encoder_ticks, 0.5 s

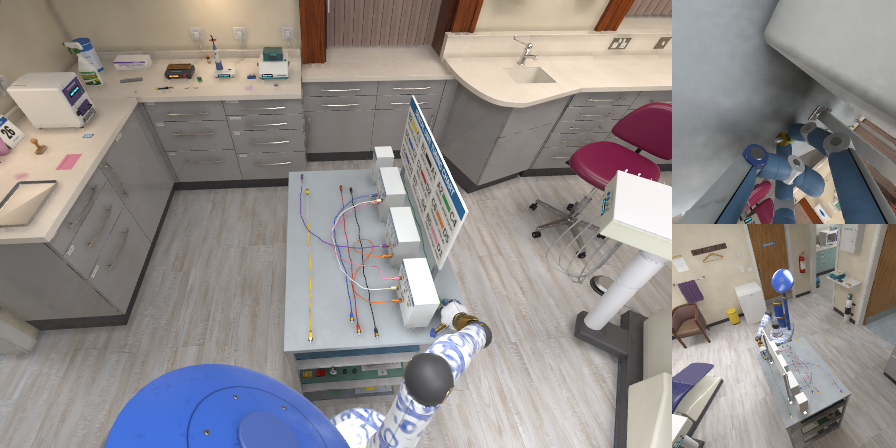R joints -8 22 -23 110 75 43 -107, 615 29 909, 56 44 -70, 54 45 71, 21, tips 0 28 103, 12 7 147, -11 7 148. Torso joints 410. Base. Camera -52 70 1968, 56 34 -75, 54 -84 2
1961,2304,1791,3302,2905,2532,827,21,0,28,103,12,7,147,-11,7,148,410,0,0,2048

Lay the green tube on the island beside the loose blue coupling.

1981,2282,1782,3336,2895,2546,803,5,0,28,102,4,-2,142,-3,0,143,410,0,0,2048
